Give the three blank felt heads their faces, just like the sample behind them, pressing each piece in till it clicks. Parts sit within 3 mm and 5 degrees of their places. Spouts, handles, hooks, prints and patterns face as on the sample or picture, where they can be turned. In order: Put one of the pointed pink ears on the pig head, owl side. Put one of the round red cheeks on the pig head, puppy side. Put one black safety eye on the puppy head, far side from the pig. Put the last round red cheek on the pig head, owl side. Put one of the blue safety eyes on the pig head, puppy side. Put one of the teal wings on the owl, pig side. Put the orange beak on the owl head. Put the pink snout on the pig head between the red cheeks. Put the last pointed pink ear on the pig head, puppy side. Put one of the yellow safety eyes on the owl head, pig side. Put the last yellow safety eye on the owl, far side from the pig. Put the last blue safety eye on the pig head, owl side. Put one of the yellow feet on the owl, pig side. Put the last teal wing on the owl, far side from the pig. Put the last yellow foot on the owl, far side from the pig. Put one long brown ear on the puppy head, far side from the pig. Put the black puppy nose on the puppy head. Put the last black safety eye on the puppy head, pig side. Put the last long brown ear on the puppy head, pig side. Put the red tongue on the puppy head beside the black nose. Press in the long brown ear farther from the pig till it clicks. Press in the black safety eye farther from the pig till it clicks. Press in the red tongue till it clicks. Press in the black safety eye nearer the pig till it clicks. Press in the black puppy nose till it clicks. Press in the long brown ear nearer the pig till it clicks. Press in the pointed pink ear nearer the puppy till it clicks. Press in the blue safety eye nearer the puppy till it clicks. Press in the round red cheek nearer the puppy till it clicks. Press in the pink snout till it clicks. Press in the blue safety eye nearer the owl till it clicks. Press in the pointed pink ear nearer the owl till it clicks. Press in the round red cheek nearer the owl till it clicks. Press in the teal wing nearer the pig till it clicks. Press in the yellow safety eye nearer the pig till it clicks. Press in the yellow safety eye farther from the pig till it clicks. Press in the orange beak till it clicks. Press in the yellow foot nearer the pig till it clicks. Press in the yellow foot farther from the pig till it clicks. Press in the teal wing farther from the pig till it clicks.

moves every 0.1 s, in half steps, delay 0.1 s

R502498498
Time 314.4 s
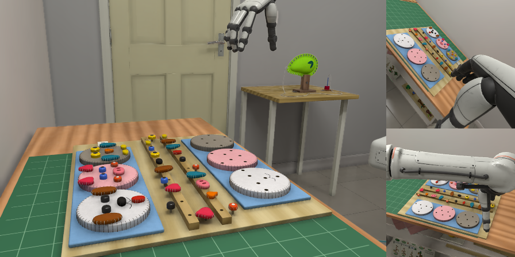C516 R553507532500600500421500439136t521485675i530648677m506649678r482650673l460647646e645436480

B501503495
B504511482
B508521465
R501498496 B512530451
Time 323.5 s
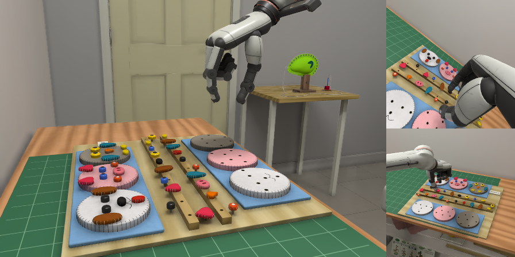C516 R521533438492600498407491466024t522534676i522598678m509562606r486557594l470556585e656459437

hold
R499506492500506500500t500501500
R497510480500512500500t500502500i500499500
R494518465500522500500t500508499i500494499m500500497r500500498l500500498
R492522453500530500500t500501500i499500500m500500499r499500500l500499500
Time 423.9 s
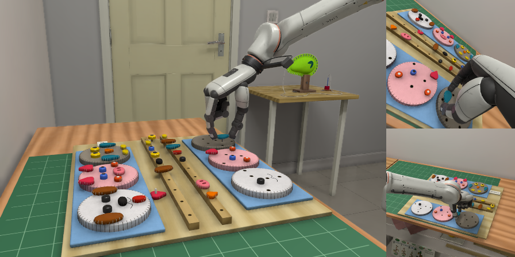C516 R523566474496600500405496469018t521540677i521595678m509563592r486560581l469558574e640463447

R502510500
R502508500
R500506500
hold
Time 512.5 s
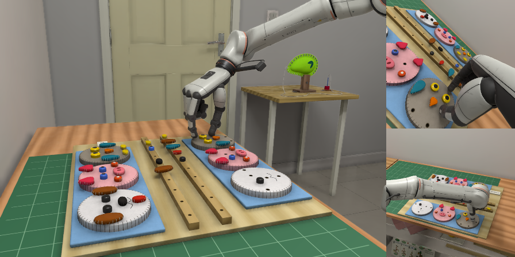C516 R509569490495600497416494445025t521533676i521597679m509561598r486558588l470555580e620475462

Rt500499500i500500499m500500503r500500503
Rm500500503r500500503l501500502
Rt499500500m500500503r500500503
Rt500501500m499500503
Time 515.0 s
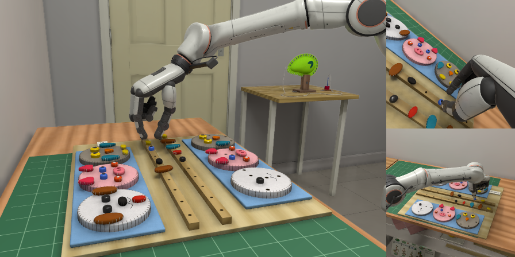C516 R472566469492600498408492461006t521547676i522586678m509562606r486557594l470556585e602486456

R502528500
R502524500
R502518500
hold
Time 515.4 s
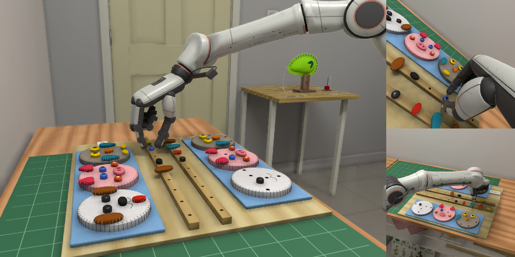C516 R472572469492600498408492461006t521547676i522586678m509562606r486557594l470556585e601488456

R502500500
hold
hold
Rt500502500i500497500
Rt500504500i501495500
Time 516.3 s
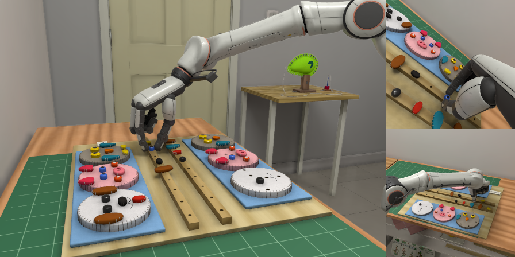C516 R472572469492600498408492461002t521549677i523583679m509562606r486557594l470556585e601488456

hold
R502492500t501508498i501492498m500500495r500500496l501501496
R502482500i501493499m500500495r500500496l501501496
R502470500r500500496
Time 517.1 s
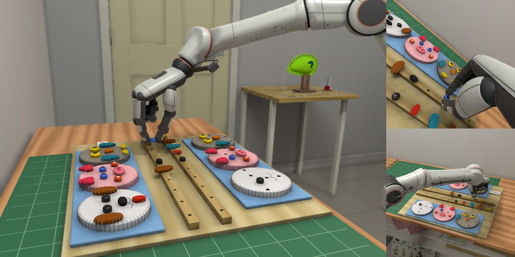C516 R475565468492600498410492458002t522549677i523582679m509562595r486557585l470558576e604484456

R539486489500468500500
R545496490500464498500r499502498
R549496489498464498500
R551498487498464498500
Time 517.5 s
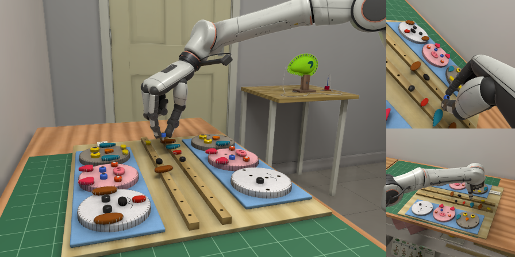C516 R482562466492600496420491441002t522549677i523582679m509563592r486558582l469558574e606483457

R553500487500464498500
R555500488500464498500
R555500488497464496500
R553500487499464496500
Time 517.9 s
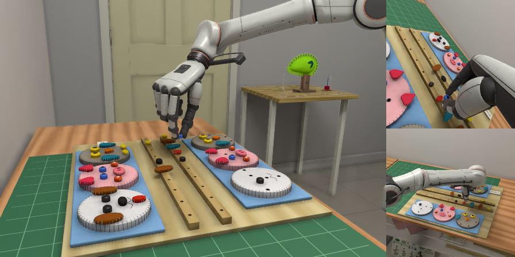C516 R495562463493600494441491420002t522549677i523582679m509563592r486559582l469558574e608482458

R553500487500462498500
R553498487500462498500
R553498487499462496500
R553500487499464496500
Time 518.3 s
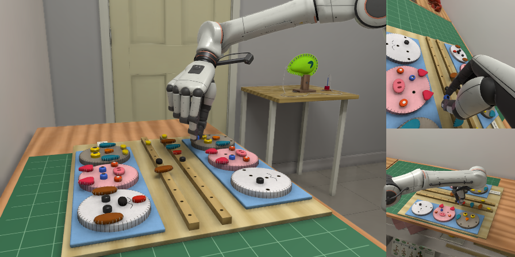C516 R506562460494600493466491406002t522549677i523582679m509563592r486559582l469558574e609481458

R553500487499464496500
R549500488499464496500
R543502489499464496500
R535506490499470496500
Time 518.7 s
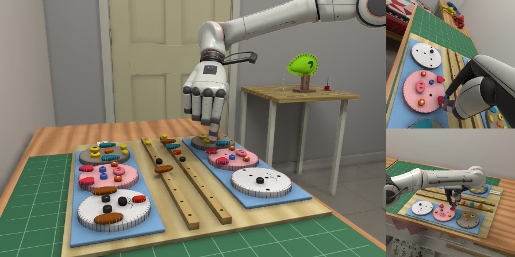C516 R515562457496600492489491401002t522549677i523582679m509563592r486559582l469558574e609481458

R527508491499478496500
R521510494499488496500
R517512495
hold
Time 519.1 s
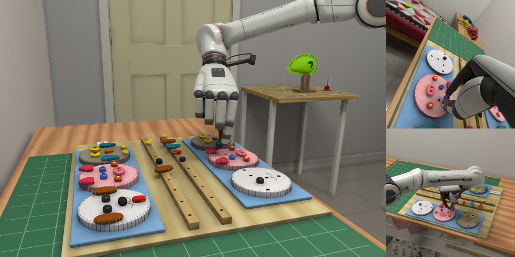C516 R522564456499600491506491401002t522549677i523582679m509563592r486559582l469558574e609481457

R504502499
hold
hold
R502506500
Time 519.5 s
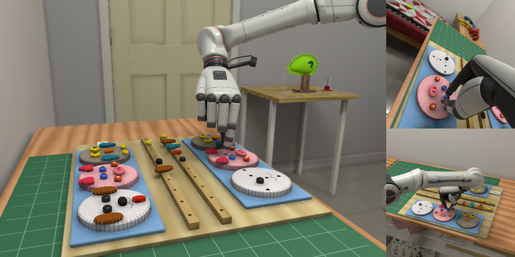C516 R522565455500600491506491401002t522549677i523582679m509563592r486559582l469558574e609481457

R502512498
R502512498
R500508500
R500506500
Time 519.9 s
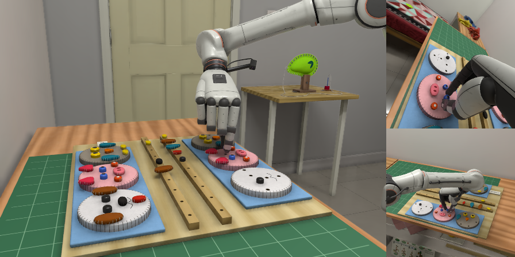C516 R522567455500600491506491401002t522549677i523582679m509563592r486559582l469558574e608482457

R502504500
R504502499
hold
hold
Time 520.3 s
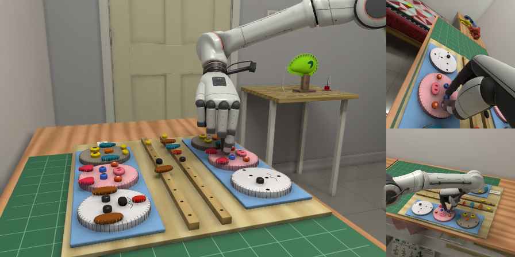C516 R522568455500600491506491401002t522549677i523582679m509563592r486559582l469558574e608482457

Rt501504499i500497499
Rt500499500i500499500
Ri500501500
Rt500498500i500502500
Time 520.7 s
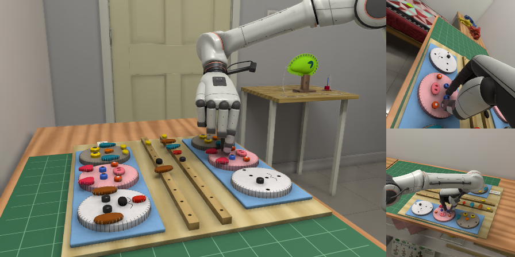C516 R522568455500600491506491401003t522548677i523583679m509563592r486559582l469558574e608482457

Rt500498500i500502500
Rt500497500i500503500
Rt500496500
Rt500496500
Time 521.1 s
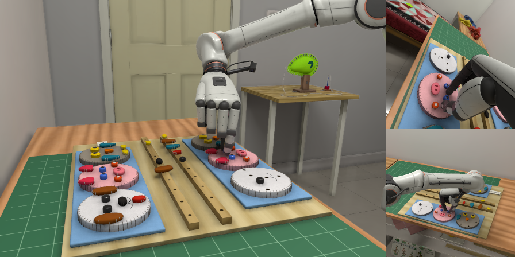C516 R522568455500600491506491401006t521547676i523585679m509563592r486559582l469558574e608482457

Rt500496500
hold
Rr501500500l499500500
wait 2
R498482502
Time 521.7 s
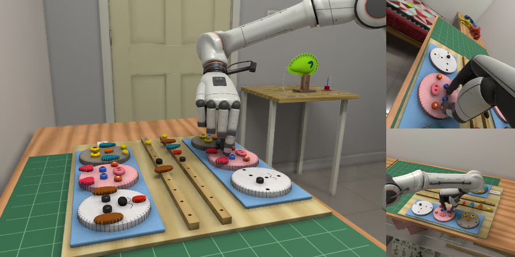C516 R522568455500600491506491401010t521543676i523586679m509563592r486559582l468558574e608482457

R492468503500502500500t501499501r499500500l501500500
R479466510500512500500t500502501i499501500m500500503r499498504l501500502
R466476516500524500500t500503500m500501506r500496505l502498507
R455486522500532500500m500500506r500498508l501499505
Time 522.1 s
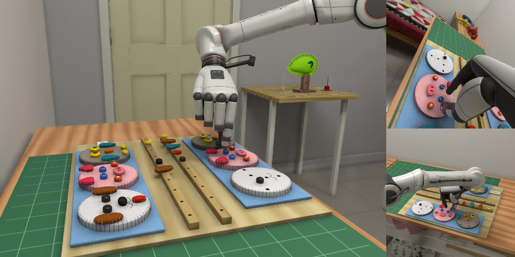C516 R519563457500600491499491400010t522543677i523586679m509563594r486558584l469558575e607483458

R452494525500536502500t500502499i500500499m500501506r500500506
R448498525500538502500t500501500m500500503r500501505l500500502
R448498525500538502500m500500503r500500503l500500502
R444498528501538504500m499500503r500500503l500500502
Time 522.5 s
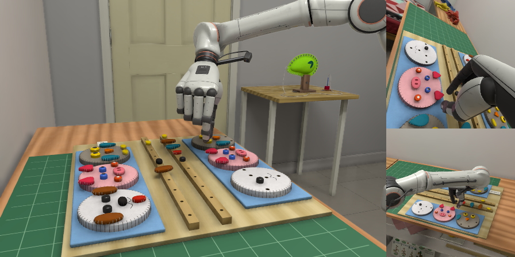C516 R507562462499600492472491404008t522546676i522587678m509564600r486557591l469557580e605485461

R444498528501538504500l500500502
R446496526501538504500m500500503
R444498526501540504500m500499502l501499502
R444498526503538504500
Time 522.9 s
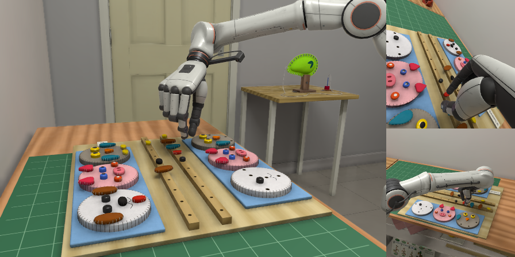C516 R494562469497600492446492416008t522546677i523587678m509563604r486557594l469557583e603488463

R444498526503538504500m500499501
R444498526501540504500m500499501l500499501
R444498526501538506500
R447498523503536506500
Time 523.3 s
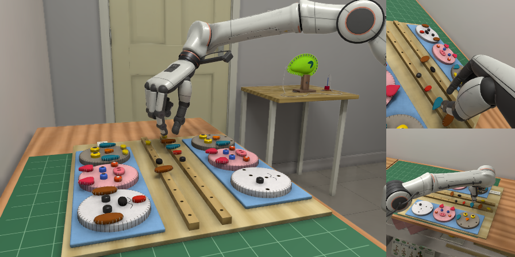C516 R483562474495600494426492433007t522546677i523587678m509562605r486557594l470556584e601491463

R451500521503536504500
R460500517503532504500
R470502513503526504500
R479506508503514504500
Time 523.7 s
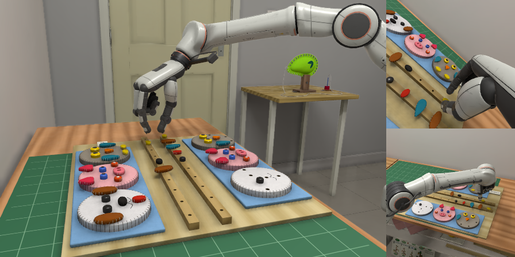C516 R472563480493600496411492456007t522546677i523587678m509562605r486557594l469555584e598493462

R485512505
hold
R500500500
hold
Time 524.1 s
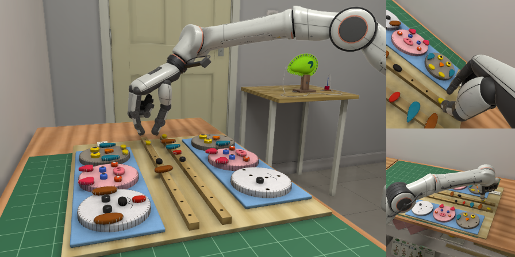C516 R469565481492600497409492459007t522546677i523587678m509562605r486557594l469555584e597495462

hold
R502508498
R500518498500498500500
R500526500500496500500
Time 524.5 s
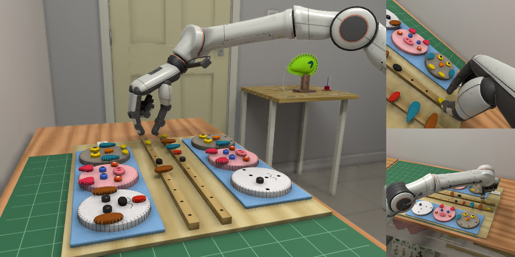C516 R469565481492600498409492459007t522546677i523587678m509562605r486557594l469555584e597495462

R502526500
R502522500
R502516500
hold
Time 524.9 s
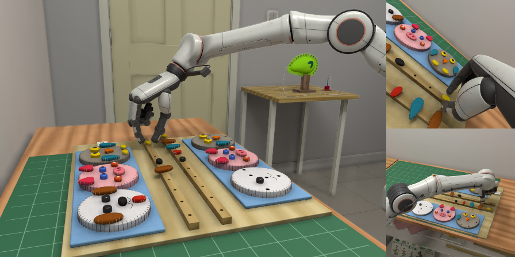C516 R468572481492600497410492458007t522546677i523587678m509562605r486557594l469555584e596497463

hold
R502496498
hold
hold
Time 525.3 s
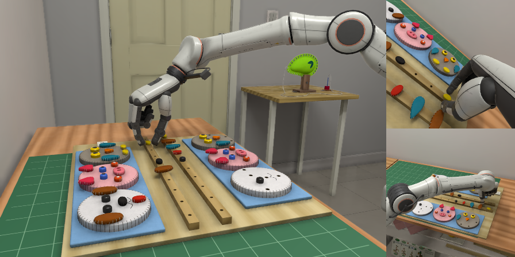C516 R469573481492600497410492458007t522546677i523587678m509562605r486557594l469555584e596497463

hold
Rt500505500i500496500
hold
Rt500505500i500496500
Rt499500500i500496500
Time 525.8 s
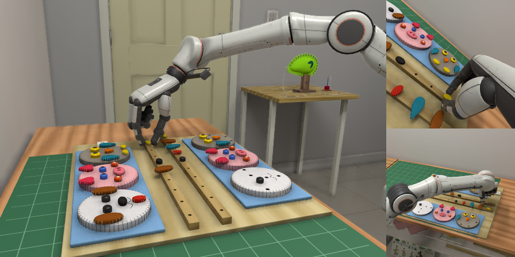C516 R469572481492600497410492458002t522549677i523584678m509562605r486557594l469555584e596496463

Rt500504499i500497499m500500499r500500499
R502498500t500507498i501495498m500500496r500500496l501501497
R502494500m500499495l501501496
R502488500t501508498i501495499m500500495r500500496
